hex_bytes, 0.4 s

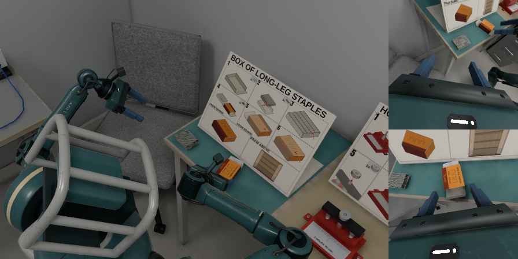R 79 1030 758, 42 66 63, 83 -1 -55, 77. L -180 965 994, 79 61 -5, -6 0 -100, 80. Base. Camera 1076, 0 73 68, 100 0 0

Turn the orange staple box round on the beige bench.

81480A92980080080066E800800800800800800469800800800
